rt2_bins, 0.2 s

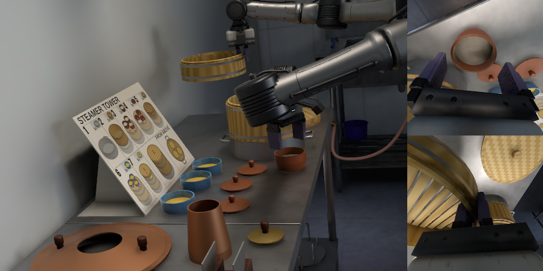R 674 -418 254, 0 0 -100, -93 -36 0, 13. L 422 21 88, 1 0 -100, 41 91 1, 94. Base. Camera 26 1503 557, 39 -88 -27, -92 -36 -13

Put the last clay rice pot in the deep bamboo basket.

0 128 128 128 128 128 128 255 127 127 118 128 128 128 0 128 128 128
